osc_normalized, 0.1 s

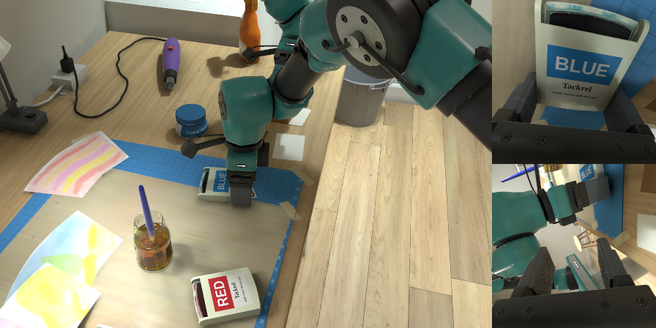R 595 -288 888, 1 91 -40, -1 -40 -91, 56. L 622 -134 769, 1 0 -100, 25 -97 0, 81. Camera 386 549 1434, 24 -72 -65, -95 -32 1

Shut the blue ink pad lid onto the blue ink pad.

[0.000, 0.000, 0.000, 0.000, 0.000, 0.000, -0.19, 0.000, 0.000, 0.000, 0.000, 0.000, 0.000, -1.00]
